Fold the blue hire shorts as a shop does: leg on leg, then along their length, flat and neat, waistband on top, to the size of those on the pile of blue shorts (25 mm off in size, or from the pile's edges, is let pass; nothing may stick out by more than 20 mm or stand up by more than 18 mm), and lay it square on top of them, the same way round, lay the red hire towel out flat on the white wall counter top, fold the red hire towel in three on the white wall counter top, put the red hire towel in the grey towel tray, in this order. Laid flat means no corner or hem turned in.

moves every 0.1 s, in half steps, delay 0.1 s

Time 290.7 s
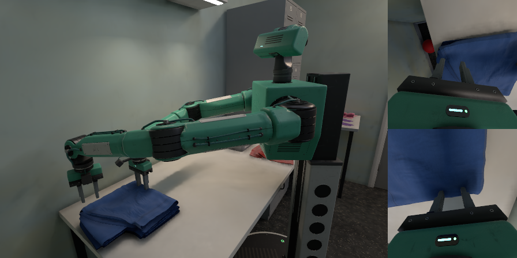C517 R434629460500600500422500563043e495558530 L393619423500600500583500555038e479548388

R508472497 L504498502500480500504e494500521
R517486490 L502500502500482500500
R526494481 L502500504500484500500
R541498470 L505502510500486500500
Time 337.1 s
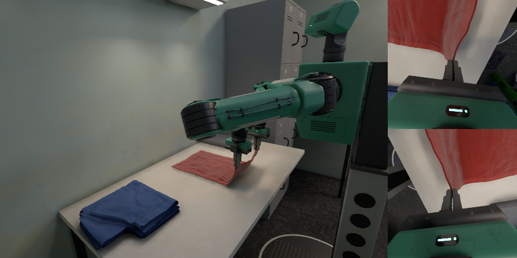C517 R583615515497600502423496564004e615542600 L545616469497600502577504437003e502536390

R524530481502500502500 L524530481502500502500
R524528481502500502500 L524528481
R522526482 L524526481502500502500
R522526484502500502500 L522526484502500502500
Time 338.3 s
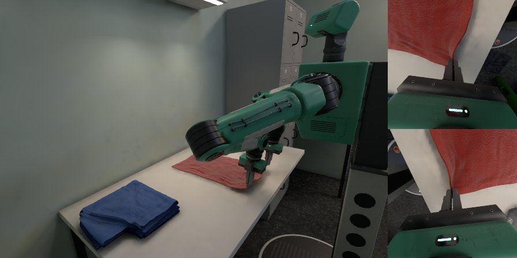C517 R595632505491599507423488563004e611559591 L557633459491599507577511437003e505550387

R515516490505500506500 L515516488505500506500
R513514491505500506500 L513514493507500505500
R511512493505500506500 L511512493505500506500
R510510495505500506500e491508487 L510508495505500506500
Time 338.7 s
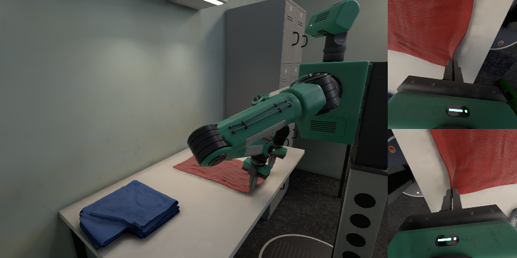C517 R598636503487599511424483563004e610563588 L559637457487599511576517437003e507554386

R508506495504500504500 L508506497
R504502498 L506502497502500504500
R504500500
hold
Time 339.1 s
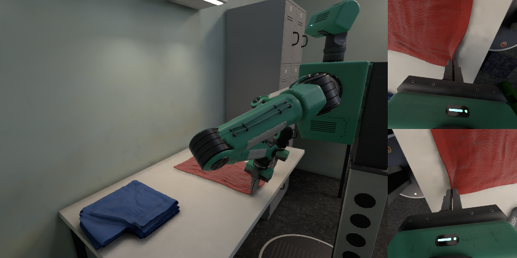C517 R599637502484598513424479562004e608565585 L561638456484598513576521438003e508556386

hold
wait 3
L500500500
hold
hold
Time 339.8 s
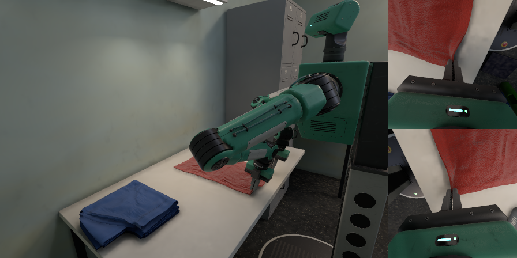C517 R599637502484598513424479562004e608565585 L561638456484598514575521438003e508556386

hold
R506500497498500498509 L506498497498500498510
R510500495496500496514 L510498495495500494516
R512498495493500495500 L512498495493500493500
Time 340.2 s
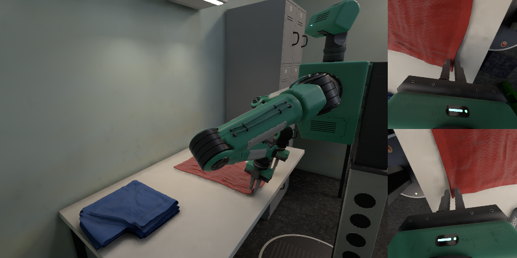C517 R600638502485598512424481562018e608565586 L561639455485598512576520438018e508556386

R511498493493500493509 L511498493493500493508
R509498493493500491500 L511498493493500491500
R509498493491500491509 L511498493491500491509
R508500495491500491500 L510498495491500491500
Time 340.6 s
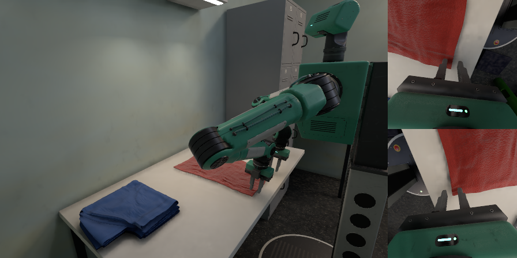C517 R601637500491599507423489563035e610565587 L563638454491599507577511437035e507555386

R506500497493500493500 L506498497493500493500
R504496498493500493500 L504496500495500492500
R504492498493500493500 L502492500493500493500
R502488500493500493500 L502488500493500493500
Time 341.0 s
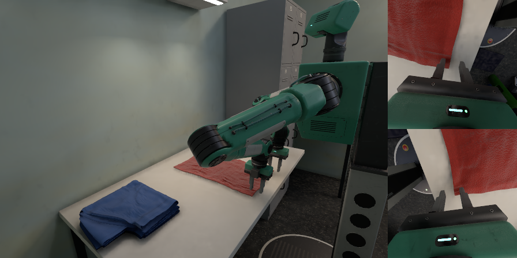C517 R602637500498600502423497564036e612565589 L564638453498600502577503437036e506554387

R502484502495500494500 L502486500493500495500
R502482502495500494500 L502484500496500496500
R504482500 L502482500498500496500
R500482502498500498500 L500482502498500496500
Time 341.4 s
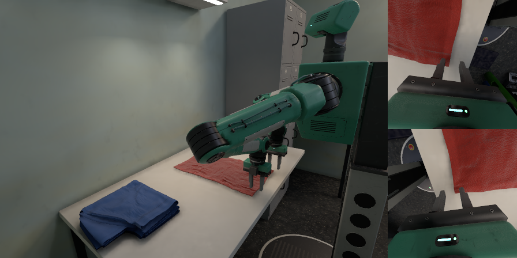C517 R602634500502600498423503564036e613562591 L564635453502600498577498437036e505551387

R496482504498500498500 L498480504
R493482509 L495480509
R491480511 L491478511498500500500e491480507
R487480513 L487478513e491478511
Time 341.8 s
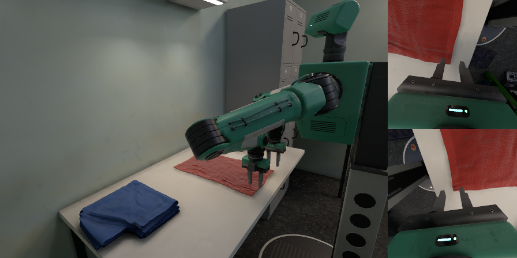C517 R601630501503600497423504564036e613560592 L562631454503600497577496437036e505549387

R487480513500500498500 L487480513
R489484511 L489484511
R493488509 L491488509500500498500
R496492504
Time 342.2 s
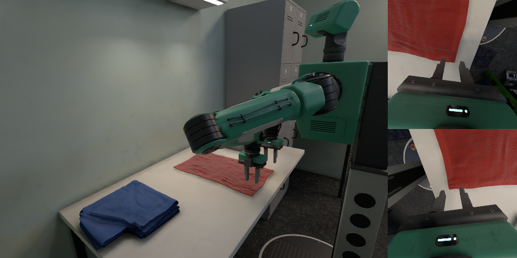C517 R598627503504600497423505564036e614556594 L559627457504600497577495437036e504545388

hold
hold
L502498500
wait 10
R502510500500500504500 L504508500502500504500
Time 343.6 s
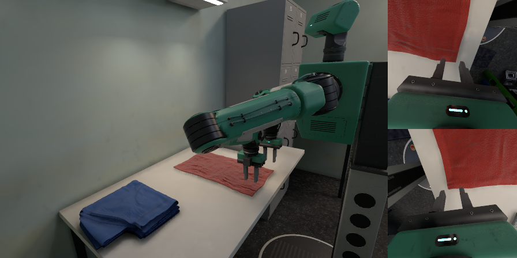C517 R597626504504600497423505564036e614555595 L558627457504600497577494437036e504544388

R504520498503500506497e495508490 L504518498505500506500
R506528495507500507500 L504526498507500507500
R503530494507500509500 L502530496507500509497
R504532496507500507500 L502532496507500509500
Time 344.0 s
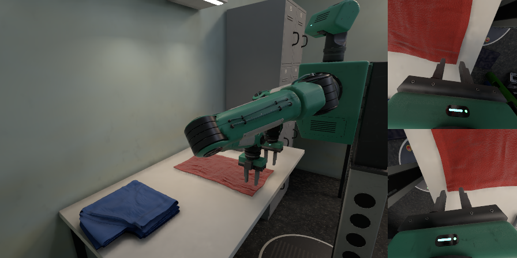C517 R598631503500600500423500564033e613557593 L559632457500600500577500437036e504547388

R506532495507500507500 L502530498505500508500
R506528497505500506500 L504526500505500506500
R504524498502500504500 L504522500504500504500
R502518500 L502518500
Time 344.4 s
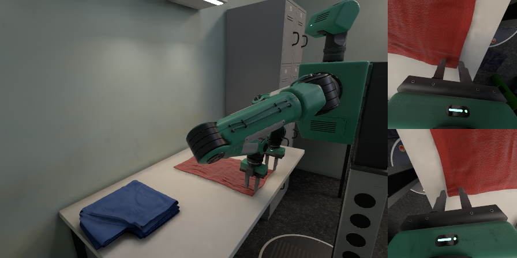C517 R598638502495600504423494563033e612563590 L559639456495600504577507437033e506552387

R504514500 L502516500
R504512500 L502512500
R502512500 L502512500
R502510502 L502510500
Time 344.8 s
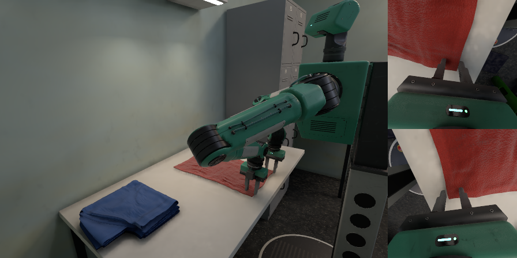C517 R598641502495600504423494563033e612564589 L559642456495600505577507437033e506553387

R502508502 L502508500
R502506500 L502506500
R502504500500500502497
R502504500500500502509 L502506500
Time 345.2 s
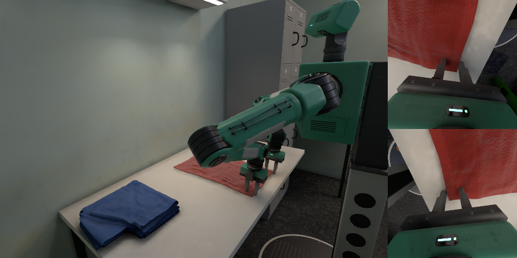C517 R598642502495600504423493563032e613565589 L559643456495600505577507437032e506554387

R502502500500500500500
R502502500
hold
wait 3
R502502502500500500495 L502504500500500500494
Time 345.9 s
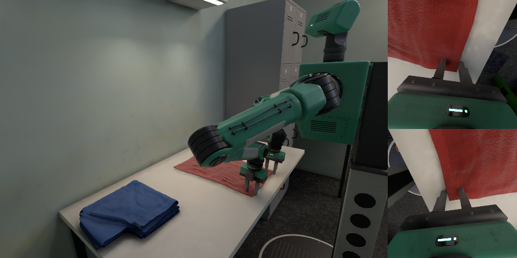C517 R598643502494600505423493563032e613566589 L559643456495600504577507437032e506554387

R500502502 L500504502
R500502502500500498490 L498504504500500502496
R500502502500500498496 L498504504
R498502504498500500497 L498504504500500502496
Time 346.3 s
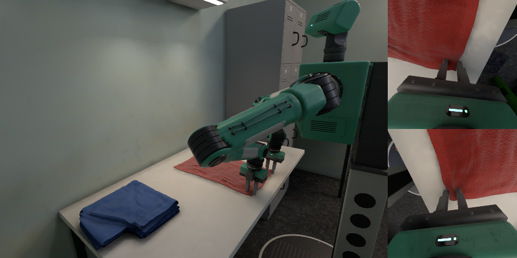C517 R598642502495600505423493563022e612565589 L559643456495600504577507437023e506554388

L496504504
R498504504500500500497 L496504504500500500495
R498504504 L496504504
R496502504500500500492 L494504505502500500493e497492506
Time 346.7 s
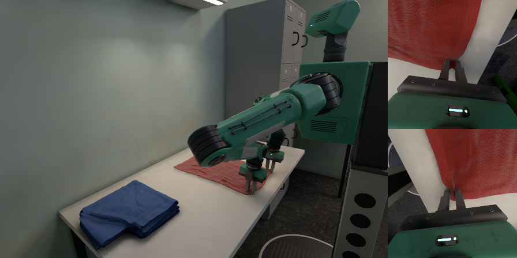C517 R597642503494600505423493563015e613565589 L558643457495600504577506436015e506554388

R495502507500500500493 L493504507502500500493e497492506
R493504509500500500495 L491504509e499498506
hold
hold
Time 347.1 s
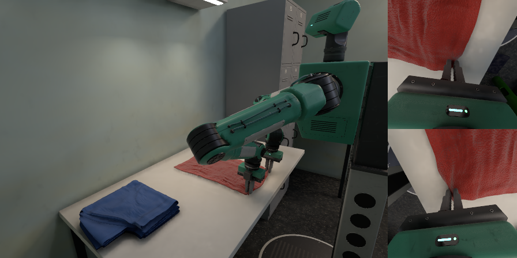C517 R596642504494600505423492563005e613564590 L556643458495600505577507436007e505553389

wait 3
R500496502498500498500 L498496502
R498488504 L498488502498500500500
R498482504498500498500 L498482502498500498495
R498476504498500496500e497476508 L500476502498500496500
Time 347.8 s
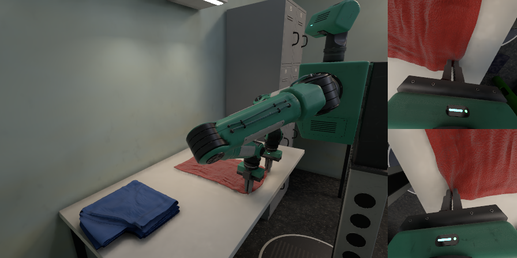C517 R595641505495600504423494563005e613563591 L556642458495600504577506436006e505552389

R496470504498500496500 L500472502496500496500
R494470505496500496500 L498470504496500496500
R495472507496500496500 L497470506496500496500
R495472509496500496500 L495470507496500496500
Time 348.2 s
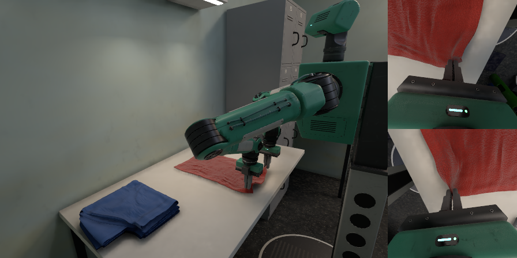C517 R594636505498600502423497563005e613558593 L555637459498600502577502436002e504549389

R493470509495500494500 L495472507496500496500
R491470509495502494500 L493472509498500496500
R487470511495500494500 L489470511495500494500
R486470516495500494500 L485468514495500494500
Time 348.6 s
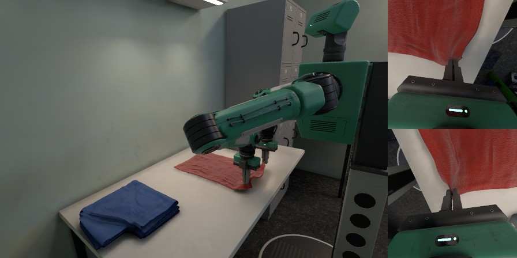C517 R592630507501600499423502564005e614554595 L553631461501600499577498436002e503545389

R484468518495500494500 L484468516495500494500
R482468518495500494500 L482468518495500494500
R482472518495500494500 L480470518495500494500
R486480516496500496500 L484480516496500496500
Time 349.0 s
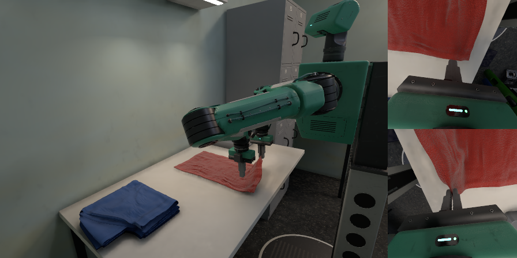C517 R588623511506600495423507563005e616548598 L549624464506600495577493437000e502540390

R495492507498500498500
L502498502
R502498500
hold
